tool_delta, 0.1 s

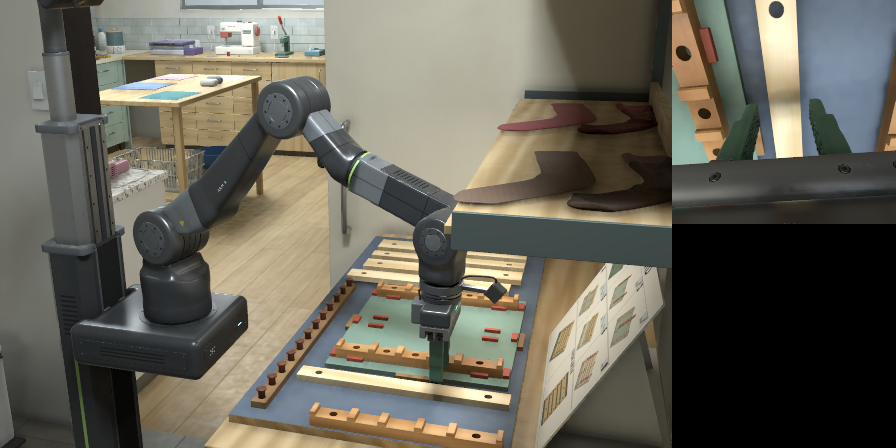R 158 615 1153, 0 100 1, -31 0 -95, 44. Base. Camera 685, -1 30 95, 100 2 0

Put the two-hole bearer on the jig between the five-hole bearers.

R489549500500500500500 B500500500
